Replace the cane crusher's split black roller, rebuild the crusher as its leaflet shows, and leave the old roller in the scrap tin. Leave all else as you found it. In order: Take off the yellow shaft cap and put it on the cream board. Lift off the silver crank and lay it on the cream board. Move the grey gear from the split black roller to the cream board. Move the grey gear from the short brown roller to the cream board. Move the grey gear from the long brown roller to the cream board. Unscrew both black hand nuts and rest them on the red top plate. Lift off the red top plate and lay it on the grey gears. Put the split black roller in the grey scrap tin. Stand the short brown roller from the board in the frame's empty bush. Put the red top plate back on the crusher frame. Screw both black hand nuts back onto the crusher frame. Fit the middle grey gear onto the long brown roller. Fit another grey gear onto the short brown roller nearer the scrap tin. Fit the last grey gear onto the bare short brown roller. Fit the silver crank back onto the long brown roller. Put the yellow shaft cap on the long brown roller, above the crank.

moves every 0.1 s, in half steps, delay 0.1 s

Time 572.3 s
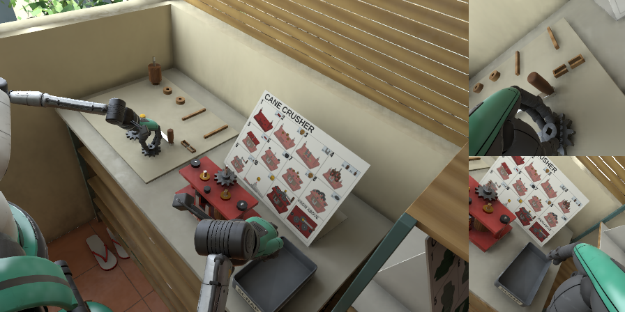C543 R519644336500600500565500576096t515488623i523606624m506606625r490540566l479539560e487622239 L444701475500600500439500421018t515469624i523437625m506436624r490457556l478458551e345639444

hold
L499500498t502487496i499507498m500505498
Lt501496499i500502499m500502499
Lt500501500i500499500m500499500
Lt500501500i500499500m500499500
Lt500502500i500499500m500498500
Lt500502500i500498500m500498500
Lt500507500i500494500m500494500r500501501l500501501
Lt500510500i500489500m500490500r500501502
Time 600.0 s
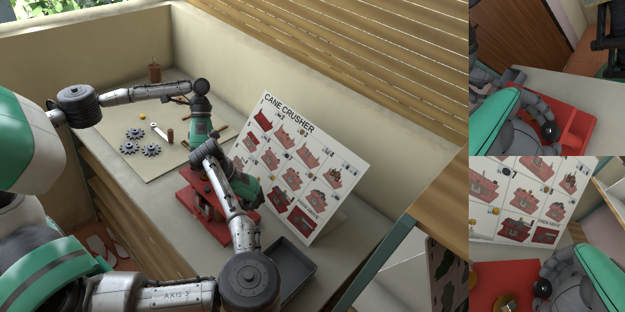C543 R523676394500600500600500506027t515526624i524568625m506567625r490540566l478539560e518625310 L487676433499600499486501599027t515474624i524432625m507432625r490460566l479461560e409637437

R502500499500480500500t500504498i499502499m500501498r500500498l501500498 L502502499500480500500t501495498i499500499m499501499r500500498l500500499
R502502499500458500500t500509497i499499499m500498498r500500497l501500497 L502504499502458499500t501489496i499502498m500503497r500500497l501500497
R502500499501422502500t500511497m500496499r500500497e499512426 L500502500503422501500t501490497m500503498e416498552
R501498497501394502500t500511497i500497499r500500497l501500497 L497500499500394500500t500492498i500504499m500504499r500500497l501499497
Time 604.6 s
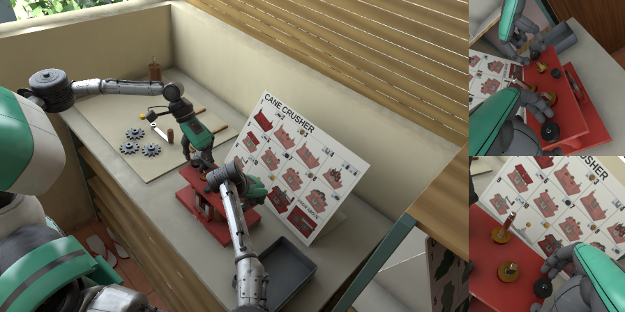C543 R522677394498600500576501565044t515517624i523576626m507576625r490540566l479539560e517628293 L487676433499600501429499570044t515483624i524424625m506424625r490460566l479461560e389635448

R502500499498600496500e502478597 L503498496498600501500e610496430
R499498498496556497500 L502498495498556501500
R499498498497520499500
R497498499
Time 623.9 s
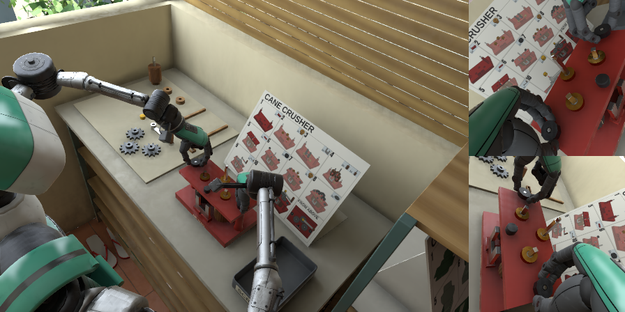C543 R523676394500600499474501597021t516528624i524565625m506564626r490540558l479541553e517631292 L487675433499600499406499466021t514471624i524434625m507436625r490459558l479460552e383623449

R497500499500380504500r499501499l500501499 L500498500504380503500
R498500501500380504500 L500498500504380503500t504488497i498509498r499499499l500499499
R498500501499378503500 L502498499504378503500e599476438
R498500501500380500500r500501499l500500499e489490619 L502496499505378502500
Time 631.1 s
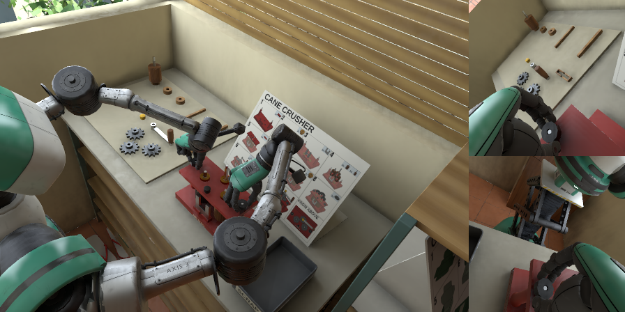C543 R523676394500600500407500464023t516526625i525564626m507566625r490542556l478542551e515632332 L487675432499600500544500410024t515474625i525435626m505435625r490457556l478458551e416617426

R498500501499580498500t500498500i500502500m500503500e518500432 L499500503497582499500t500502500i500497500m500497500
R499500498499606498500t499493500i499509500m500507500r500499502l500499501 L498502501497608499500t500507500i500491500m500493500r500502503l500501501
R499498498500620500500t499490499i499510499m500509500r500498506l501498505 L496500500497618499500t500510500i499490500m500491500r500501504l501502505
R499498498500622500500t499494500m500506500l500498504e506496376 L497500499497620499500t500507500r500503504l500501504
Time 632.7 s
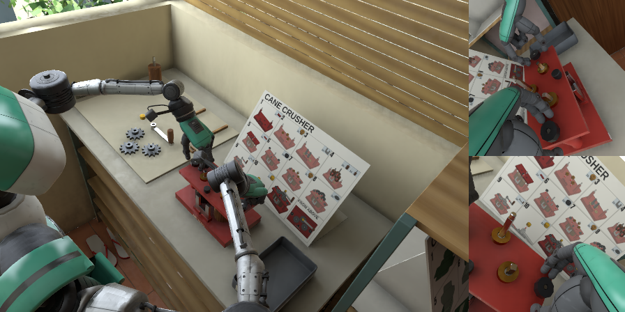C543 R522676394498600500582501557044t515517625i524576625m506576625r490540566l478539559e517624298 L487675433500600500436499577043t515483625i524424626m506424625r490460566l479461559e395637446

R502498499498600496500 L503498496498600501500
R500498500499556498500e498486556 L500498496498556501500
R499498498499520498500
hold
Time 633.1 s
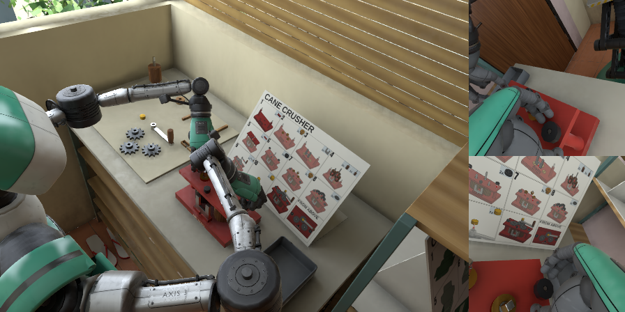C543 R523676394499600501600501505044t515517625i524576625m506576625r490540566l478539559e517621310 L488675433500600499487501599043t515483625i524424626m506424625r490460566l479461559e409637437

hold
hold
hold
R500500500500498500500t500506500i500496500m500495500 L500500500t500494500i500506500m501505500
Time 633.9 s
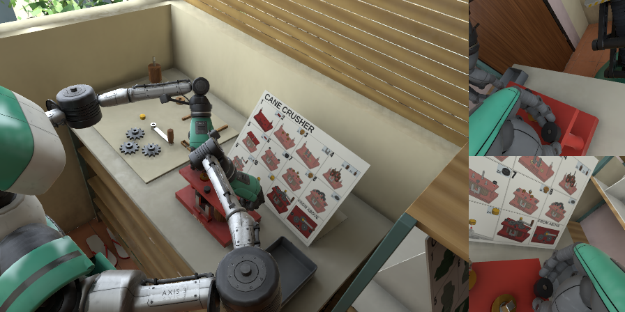C543 R522676394500600500600500507024t515527625i524566625m506566626r490540566l478539559e517621310 L487675433500600500484500599024t515474625i524435626m506435626r490460566l479461559e408637438

R503498501500470500500t500504499i500499500m500498499 L500502500500470500500t501495498i499505498m500502499e468498524
R500498500500436500500t501511497i499498499m500497498r500500499l501500499 L499502503501436502500t502489497i499508498m500504498r500500498l500500498
R498498501500404500500t501517495i499496498m500496497r500500497l501500497 L497502504501404502500t502482496i499509498m500505498r500500497l501500497
R499498498501388502500t501518495i499494498m500494497e493528406 L496502502500386500500m500506498r500500497e392488553
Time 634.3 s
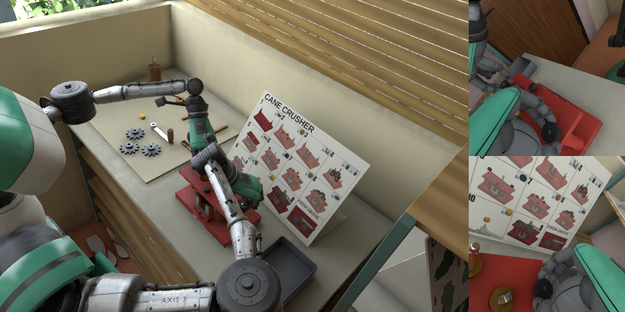C543 R523676394499600499595501530023t515526625i524565626m506564626r490540566l479539559e517623304 L488675433499600500462499593023t515474624i524436626m506436625r490460565l478461559e401637442

R500498500501384502500t500516495r500500497l501500497 L498502501501384497500t502485496i498510497m499507497r500500497l501499497
R500496500501390502500t500514496r500500497 L498502501501390497500t503485496r500500497
R500496500503396501500l500500498 L498500501502396499500r500500497l500500498
R500498500503398501500r500500497l500500498 L496500502500400500500r500500497l500500498e478442498
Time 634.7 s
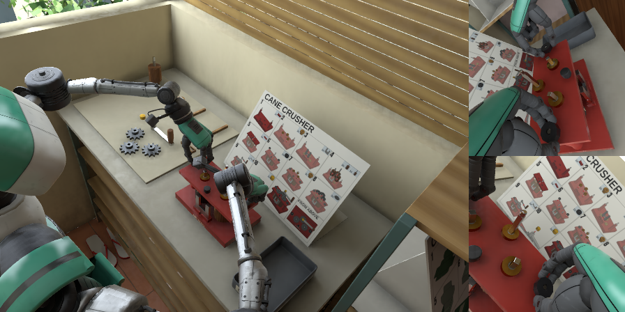C543 R522676394500600498539502592021t515529624i524566625m506565625r490540561l479539555e516629287 L487675433499600500405499531021t514473624i524437626m506436625r490460561l479460555e381630451

R500498500501400502500 L496502502500400500500
R499498503501398502500i499492498r500501497l500501498 L496502502500398500500t503485496r500499497l500499498e517466489
R498498501499392503500 L498502501503390501500
R498498501500384504500 L499500503504382503500
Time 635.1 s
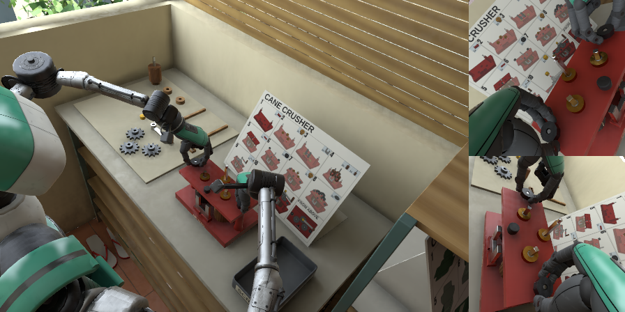C543 R523676394501600499479501598021t515529624i524566625m506564625r490540559l479540553e517631290 L487675433500600499404499471021t515472624i525436626m506435625r490460558l479460553e381623449

R498498501500378504500r500501499l500501499 L499500503504380503500r500499499l500499499
R498498501502378504500 L499500503504378503500
R496498502501380502500e497500617 L498500501503378501500e597486439
R496500502500380500500r500501499l500501499e486488618 L498498501503378501500i498508498m500505498r499499499
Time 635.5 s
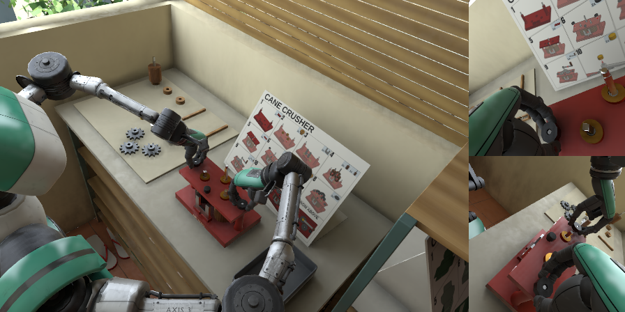C543 R523676394500600500409499542021t515529624i524566625m506564625r490541557l478541551e519633313 L487675433500600499465500406021t515474625i524438626m506437625r490458557l478459551e401619440

R496498502500380500500 L500498500502380504500e595506427
R498498501498390501500 L499498498502390504500
R498498501497430499500t500515496r499501499 L499498498501430502500
hold
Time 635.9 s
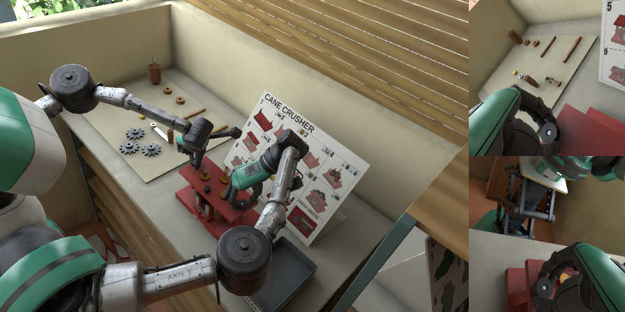C543 R523676394498600500406499467021t515528624i524565625m506564625r490542556l478542551e515632332 L487675433500600500541500409021t514474624i524438626m506436625r490458556l478459551e415621428

L499498498500494500500
R497498499499500498500 L499498498
hold
Rt500514496i499493498 Lt504489497i499505498m500504499r500499500
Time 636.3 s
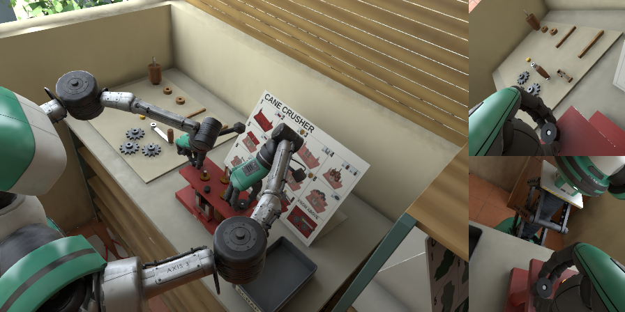C543 R523676394499600500408499462021t515528624i524565625m506564625r489543556l478542551e514632332 L487675433500600500546500411021t514473624i524438626m506436625r490458556l478459551e416621428

Rt500507498i499497499m500497499 L499498498498502501500t502495499i500502499m500502499
R498498501500502500500t500499500i500501500m500501500 L499498498498504501500t499500500i500501500m500500499r500501500e496488497
R498498501500512500500 L498498501500512500500t499501500i500499500m500499500r500501500e495476498
R499498498500526500500t500499500i500502500m500502500 L497498499500524500500t499502500m500499500
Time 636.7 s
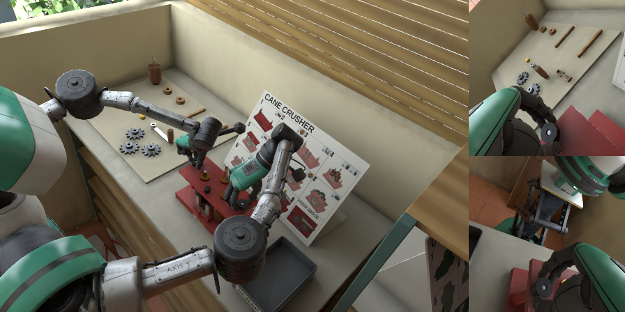C543 R523675394500600500407499463024t516527625i524567625m506565625r489543556l478542551e514632332 L487675433500600500545500410024t514475625i524437626m506435625r490458556l478459551e416621427

R499502498500554500500t500498500i500502500m500502500e514500454 L498500501498554501500t500502500i500498500m500498500
R502500499499588498500t500497500i500504500m500504500 L498500501498588501500t500503500i500497500m500496500
R499498498499612498500t500492500i500508500m500509500r500498503l500499501 L498500501497612499500t501508499i499489499m500491500r500501502l500501503
R499498498502620499500t500492500m500509500r500498506l501498505e515500381 L497500499497618499500t501509499i500489499m500491500r500501506
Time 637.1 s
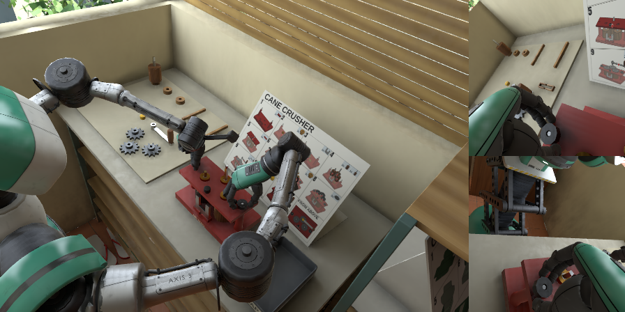C543 R523676394500600499401501517033t515522625i524571625m506570625r490542556l478542551e518632319 L487675433499600500491500400033t514479625i524432626m506430625r490459557l478459552e405616436

R501498497502622499500t500495500i500505500r500499504l500498504 L497498499497620499500t501504500i500492500r500501505l501503504
R502498499502622499500r500501505l501498505 L497500499497620499500l501501504
R499498498502618499500r500500505l501499504 L497502499496618497500t500498500r500500502l501501504e414528546
R500498500504614498500l501500504 L500500500496614497500r500500502l500499503
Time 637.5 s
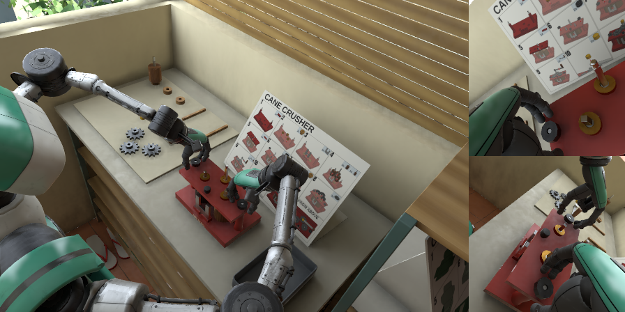C543 R523676394500600498439501579044t515517625i524576625m506576625r490541562l478539556e519632301 L487675433498600500427499432045t515484624i524424626m506424625r490460562l479461557e391617445

R500498500504610498500r500499503l500500502e486488435 L500498500496608497500r500500502l500500502
R500498500502604499500l500500501 L501500502496604497500r500500502
R500496500502600499500 L502500504496600497500r500500502
R500498500501600497500 L502500504496600497500r500500502e509546504
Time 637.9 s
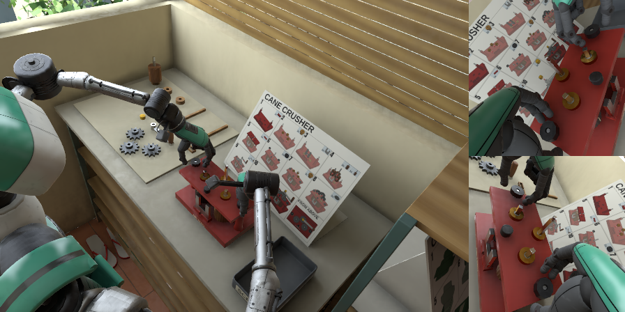C543 R522676394499600499517501599044t515517625i524576625m506576625r490540566l478539559e516630287 L487675433499600501400499509044t515483624i524424626m506424625r490460565l478461559e380627451

R500498500501600497500 L503500501497600499500
R501498502501606497500 L502498499497604499500e558538485
R503500501501612497500 L502500499497612499500
R503500501499618498500e507462594 L502498499497618499500
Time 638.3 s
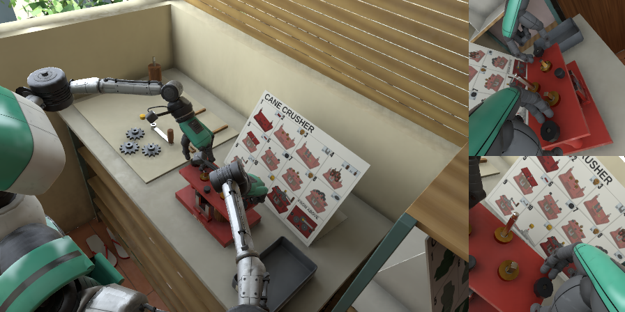C543 R522676394499600500579501562044t515517625i524576625m506576625r490540566l478539559e517626294 L487675433499600501431499573044t515483624i524424626m506424625r490460566l478461559e390635448

R501500502499620498500 L502500499498620501500
R500498500498592496500 L501498497498592501500
R499498498498546496500 L500498496498548501500
hold
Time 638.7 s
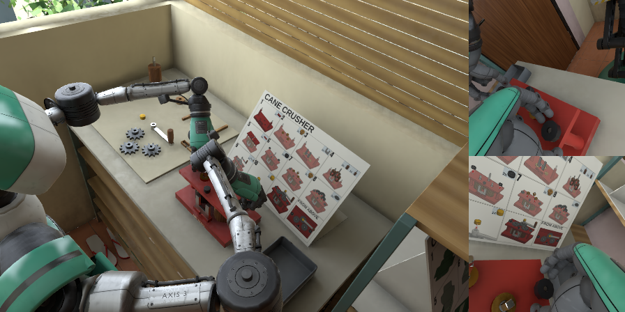C543 R523676394499600501600501505044t515517625i524576625m506576625r490540566l478539559e517621310 L488675433500600499487501599044t515483624i524424626m506424625r490460566l478461559e409636437

R499498498497502499500
hold
hold
R500500500500498500500t500504500i500496500m500497500 Lt500497501i500504500m500503501
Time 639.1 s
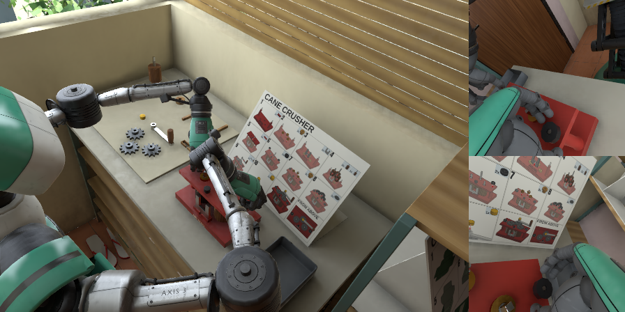C543 R523676394500600500600500504044t515517625i524576625m506576625r490540566l478539559e517621310 L487675433500600499487501599044t515483624i524424626m506424625r490460566l478461559e409636437

Rt500510500i500491500m500491500 L500500500500498500500t500491501i500510500m500508501
R500498500500494500500t500513500i500488500m500488500 L500500500500494500500t500488500i500513500m500512500
R498498501500490500500t500512500i500488500m500488500 L500500500500490500500t500487500i500512500m500513500
R500496500500482500500t500502499i499500500m500501500 L500500500500482500500t500495499i499503499m500503499e477494517
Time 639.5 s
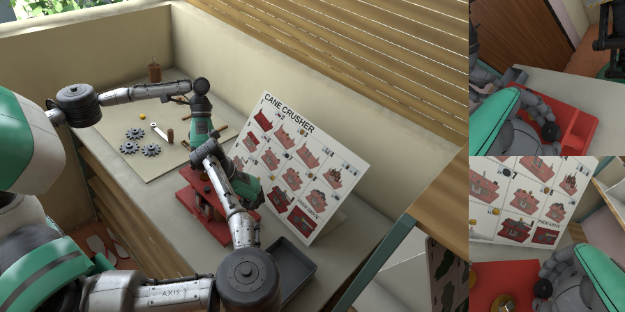C543 R523676394500600500600500507025t515525625i524566626m506566625r490540566l478539559e517621310 L488675433500600499485501599024t515474625i524434626m506434626r490460566l478461559e409636437

R502498499500470500500t501506498i499501499m500502499r500501498l501500499 L498500501502470499500t501491497i499504498m500502498r500500498l501500498
R502498499500440500500t501511496i499498498m500499497r500500497l501500497e501508443 L498500501503438501500t502485495i498506497m500504497r500500497
R500498500500410500500t501513496m500497498 L498500501501408502500t502491497i499505498m500503498r500500497l501499497
R501496497501392502500t500515496i499494499m500494499r500500497l501500497 L497498499500392500500i499506499m500503499r500500497
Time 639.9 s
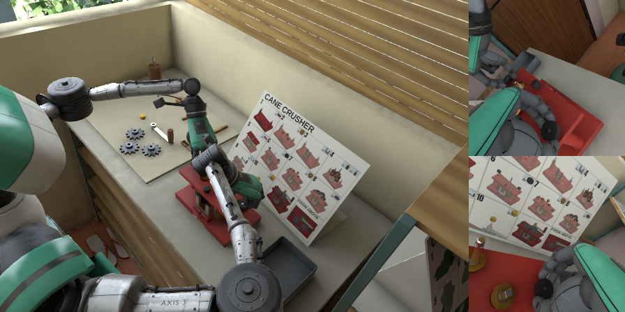C543 R522676394499600499593501537023t516527624i523565625m506566624r490540564l479539557e517623304 L487675433499600501455499589021t514471624i524434625m506435625r490460564l479461557e401635443

R501498497501388502500r500500497 L497500499501390497500t502491498m500504499r500500497l501500498
R502498499503392501500t499512497l501501498 L497500499501394497500t503489497i499507498r500500497l500500498e423458525
R502498499503398501500t498512497i499493498m500494498r500500497l500500498e494516463 L498500501500398500500t503488497i499508498r500500497l500500498
R502498499501402502500l500500498 L498500501500400500500m500504498l500500498
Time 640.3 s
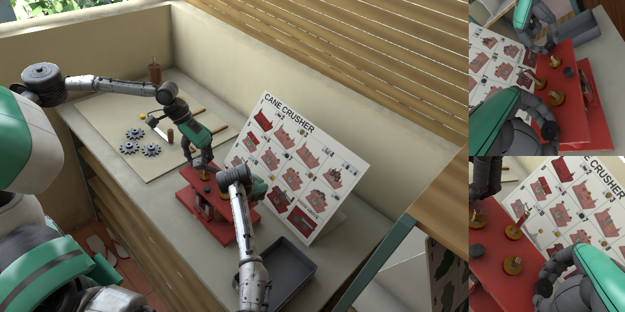C543 R522676394500600499543501590022t517528624i523565625m506565625r490540561l479540555e516628289 L487675433499600500406499535021t514471624i524435625m506435625r490460560l479460554e383630450

R502498499501402502500r500501497l500500498 L500498500502402499500r500499497l500499498
R502500499501398502500 L499500498503400501500l500499498
R502500499502394504500 L500500500503394501500
R501500502502390504500i499494499r500501498l500501499e514506569 L500500500503390501500
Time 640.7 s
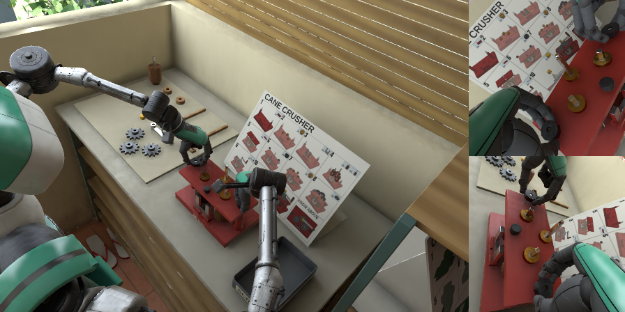C543 R522675394500600499466501594022t516528624i523565625m506566625r490541558l479540552e517631292 L487675433499600499409499458021t515471624i524434626m506435624r490459557l478459552e383617447

R501500502502386504500 L501498502504388503500r500499499l500499499e575464458
R499496503501406502500 L501496502504406503500
R499492503501446502500i499494498r500502499l500501499 L501492502505446502500
R498490501 L501490502r499499499
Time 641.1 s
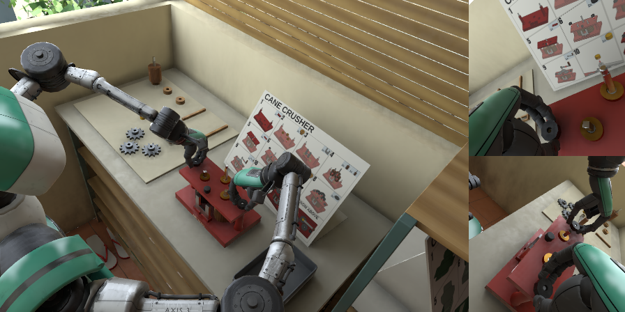C543 R523675394500600500418500558022t516528624i524565625m506566625r490542556l478541551e519631305 L487675433500600499450499414021t515472624i524435626m506436624r490458556l478458551e394612441

hold
Lt501490498i499507498m500502500
Lt501491498i499506498m500501500r500499500
Lt501492498
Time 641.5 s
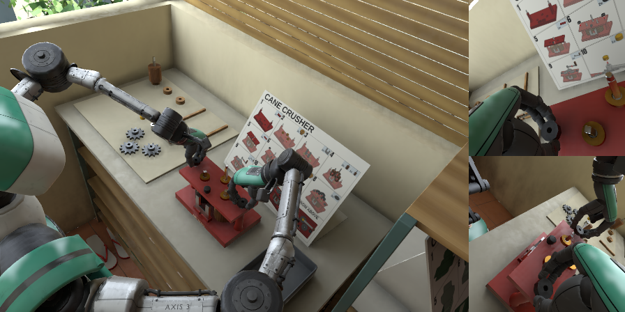C543 R522674394500600500418500557022t515528624i524564625m506566625r490543556l478541551e519631306 L487674433500600500451500413021t515472624i524435625m506436624r490458556l478458551e395611440

Li499505499
Lt502491498
R501494502 L500494500
R501484502 L500484500
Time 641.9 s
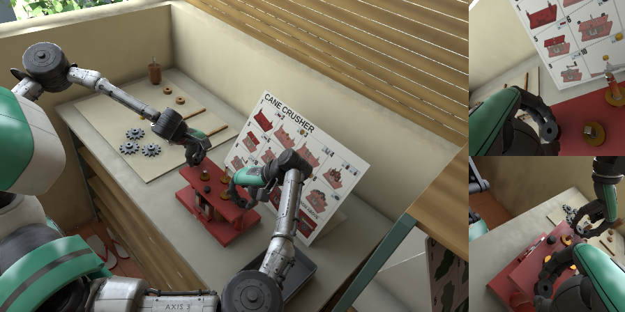C543 R522674394500600500418500557022t515528624i524564625m506566625r490543556l478541551e519631306 L487674433499600500451500413022t515472624i524435626m506436625r490457556l478458551e395611440

R498478501500504500500 L501478502500504500500
R498484501500512500500 L499484503500510500500
R500492500500520500500 L498492501498520501500
R500496500500528500500 L499496498497530499500
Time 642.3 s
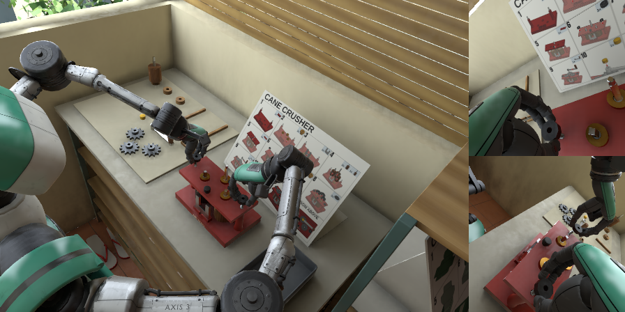C543 R522671394500600500421500561022t515528624i524564625m506566625r490543556l478541551e519630305 L487671433499600500447500415022t515472624i524435626m506436625r490457556l478458551e394610441

R500494500500534500500e497492470 L499496498499534498500e474502514
R499494498500536500500 L499496498500534500500
R499494498500532500500 L499494498500530500500
R499498498500524500500 L499498498500524500500
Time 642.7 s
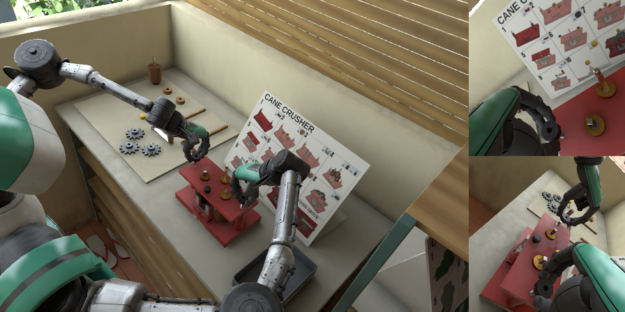C543 R522670394499600500437500577022t515528624i524564625m506566625r490543556l478541551e518629300 L487670433499600500429499430022t515472624i524434626m506436625r490457556l478458551e389611443

R500498500500514500500 L500498500499516498500
hold
R500498500500502500500
hold
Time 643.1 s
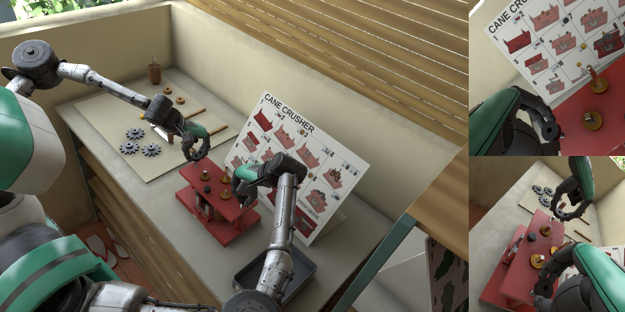C543 R522670394499600500444500583022t515528624i524564625m506566625r490543556l478541551e518629297 L487670433500600500422500437022t515472624i524434626m506436625r490457556l478458551e386612445

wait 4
R499500498 L497498499
hold
hold
Lt500492498i499506498m500501500
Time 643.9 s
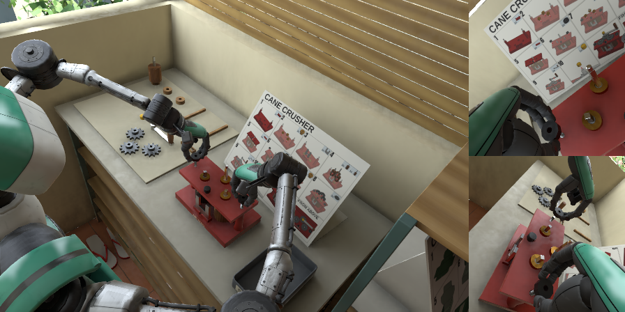C543 R522670394499600500444500583022t515528624i524564625m506566625r490543556l478541551e518629297 L487669433500600500422500437022t515472624i524434626m506436625r490457556l478458551e386612445

hold
R500498500t501512497m500493497 L502498499500502500500
R500492504500506500500 L508498498500508500500
R500488513500514500500 L514500497500514500500
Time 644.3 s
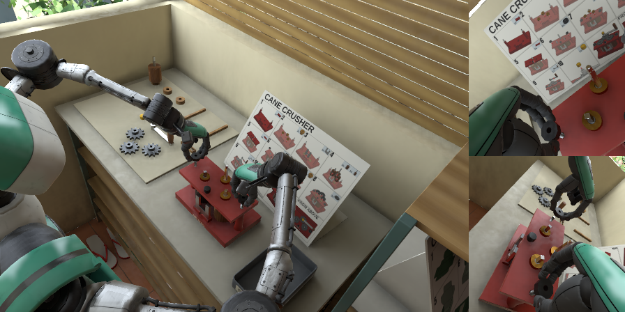C543 R522670394499600500444500583022t515528624i524564625m506566625r490543556l478541551e518629297 L487669433500600500422500438022t514472624i524435625m506435625r490457556l478458551e386612445

R500492525500524500500 L525502496500524500500
R500502534501532497500 L534502495500532500500
R500508538501538497500 L539502497500538500500
R500510538502538499500e499486512 L538504495499538498500t502491498i499507498e520516499
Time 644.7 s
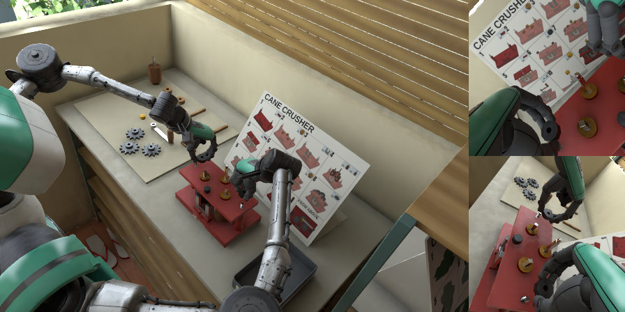C543 R523669401500600500463500593022t516528624i523564625m506565624r490543556l478541551e518628299 L494670432499600500410499456022t514472624i524435625m506435625r490457556l478458551e389616445

R500520530500530500500 L529516496499528498500t502489497i499508498m500503499
R498534517500520500500 L519530497500518500500t502488497
R499536507 L508534498
R501530502 L502528499t502487497i498510497m500505499
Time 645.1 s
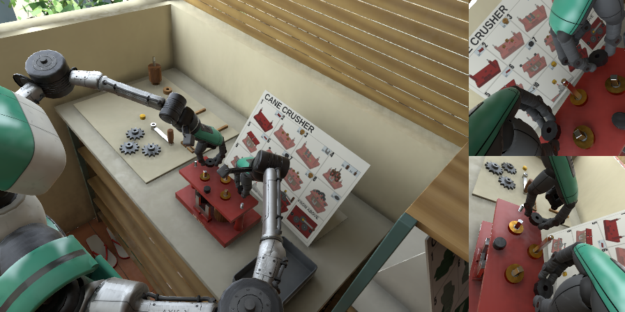C543 R523675405499600499478500598022t516528624i523564625m506565624r490543556l478541551e518628300 L498675432499600500405499470021t514471624i524435625m506435625r490457556l478458551e392619445

R500516500 L500516500499500498500
hold
hold
R500502500
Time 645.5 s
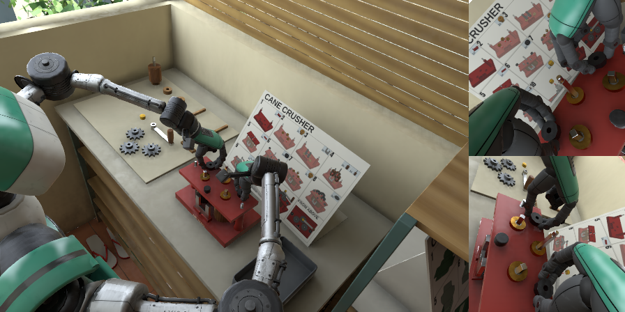C543 R523677405500600500478500598022t516528624i523564625m506565624r490543556l478541551e518628300 L498676432500600499405500470021t514471624i524435625m506436625r490457556l478458551e392620445

hold
Rt500507498i500497499m500497499 Lt502492498i499505498m500502499
Rt500501500i500499500m500499500 Lt500499500i500501500m500501500
Rt500499500i500501500m500501500 Lt500501500i500499500m500499500
Rt500499500i500502500m500502500 Lt500502500i500499500m500498500
Rt500498500i500502500m500502500 Lt500503500i500498500m500497500
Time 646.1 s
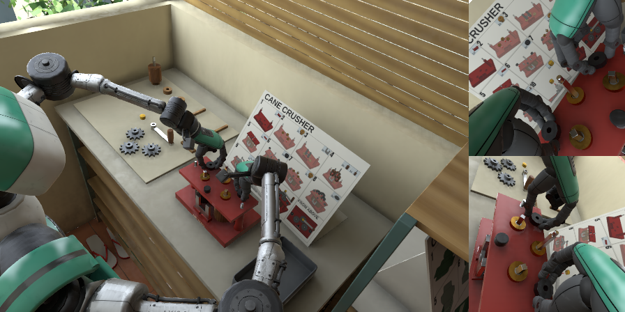C543 R523677405500600500478500598024t516527624i524565625m506566624r490543556l478541551e518628300 L499676432500600499405500470022t514472624i524434625m506435625r490457556l478458551e392620445

Rt500497500i500503500m500503500 Lt500503500i500497500m500497500
Rt500491500i500508500m500508500r500499502l500499501 Lt500509500i500491500m500490500r500501502l500501501
Rt500489500i500509500r500498506l501498505 Lt501511500i500489500m500488500r500500504l501502505
Rt499489500m500505501r500499504l500499504 Lt501511500i499489500m500489500r500501504l500501504
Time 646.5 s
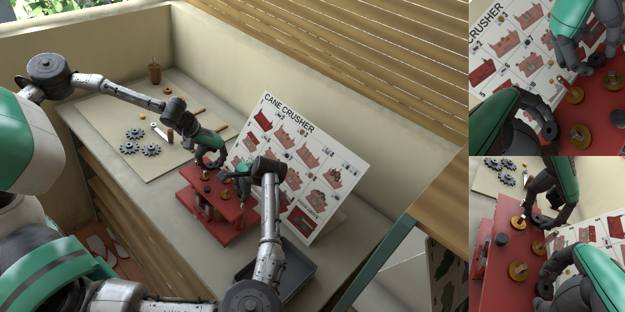C543 R523677405500600500478500598035t516522624i524571625m506573625r490542557l478541551e518628300 L498676432500600499405500470033t514477624i524429625m506429625r490458557l478459552e392620445

Rr500497504l501499506 Lt501508500i499493500m500493500r500503504l501502504
R500490500t499496500i500502500r500498504 L497500499i500495500m500501500r500503504l501502503
R500470500t500501500l501499504 L497488499t500500501i500498501m500501501r500501505l501501504
R501452497498508501500t500503500l500500502 L498472501t500492500i500503500m500502500
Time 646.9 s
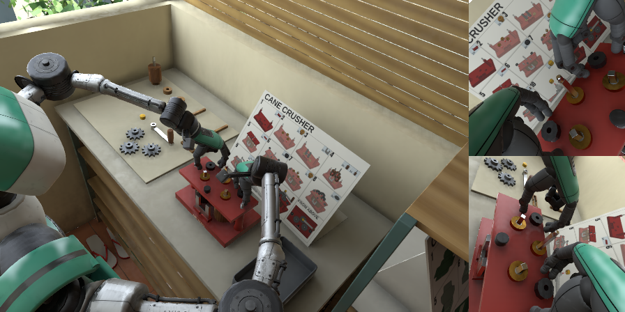C543 R523676405499600500478500598048t515513624i524576625m506576625r491539563l479539558e518628300 L498676432499600499405499470050t515486624i523420625m506422625r490460563l479462557e392620445

R502448492496520502500t500504500r500500502 L498456501500496500500t500487499i500506500m500503499r500499499l500499499
R503456485495532503500 L494452501499492503500t500489499i500506500r500500497l501500497
R502470483494536501500r500501501 L488458504497484504500t500503500i500502500m500502500r500500501l500500501e496472493
R504482482492538502500 L483472507497478506500t500507501r500500502l500500502
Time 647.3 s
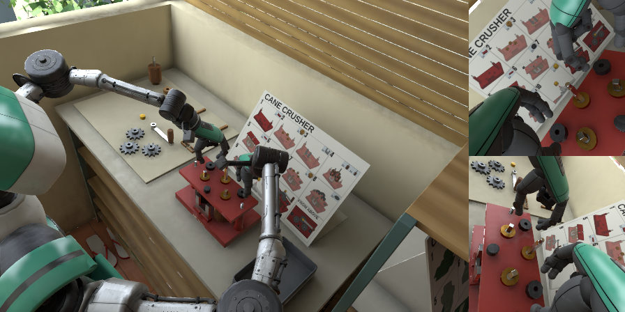C543 R523668403498600498490502599045t515517624i524577625m506576625r490539565l479539559e517625299 L498669432499600499405499467035t515475623i523425625m506424624r490460563l479461557e392618444

R505490484493538504500 L481482508495476507500r500500502
R505494484493540504500e494484489 L480488506495476507500r500500501l500500501
R504494482492538502500 L480490506495476507500
R504494482492538502500 L480494506495476507500
